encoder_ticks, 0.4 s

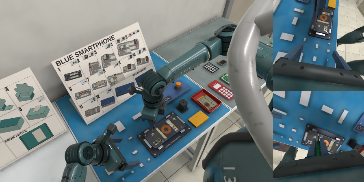R joints 75 40 -91 113 -105 84 -127, 396 -135 889, 0 0 -100, 35 -94 0, 12. L joints 46 31 -63 97 85 -69 -55, 403 9 867, -16 -62 -76, -97 26 0, 100. Torso joints 424. Base. Camera 151 191 1525, 46 -48 -75, -77 -64 -7
2899,2508,1007,3329,851,3003,600,12,2567,2405,1336,3153,3019,1260,1427,100,424,0,0,2048

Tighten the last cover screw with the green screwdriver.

2907,2501,983,3318,849,2987,331,0,2567,2405,1336,3153,3019,1260,1427,100,424,0,0,2048
